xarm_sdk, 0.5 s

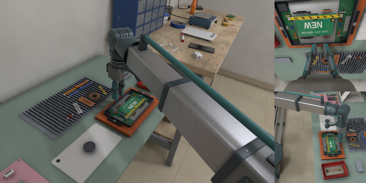R 741 -372 52, 0 0 -100, 1 100 0, 22. Camera 403 129 509, 37 -72 -58, -85 -51 10
arm.set_servo_cartesian([741.3, -371.8, 52.0, -179.7, 0.0, 179.4])
arm.set_gripper_position(195)

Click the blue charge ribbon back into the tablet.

arm.set_servo_cartesian([881.5, -352.9, 51.9, -179.7, 0.0, 179.9])
